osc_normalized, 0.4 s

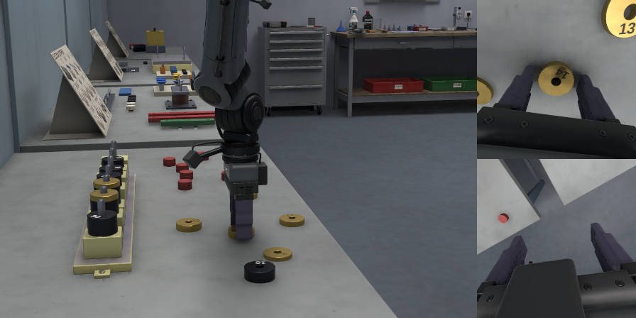R 348 -535 272, 0 0 -100, 0 -100 0, 94. L 166 344 18, 0 0 -100, 34 -94 0, 62. Base. Camera -71 1508 415, 20 -95 -22, -98 -20 -1

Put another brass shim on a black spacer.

[0.000, 0.000, 0.000, 0.000, 0.000, 0.000, -1.00, -0.001, -0.001, -0.022, -0.003, 0.001, -0.001, 0.21, 0.000, 0.000, 0.000]
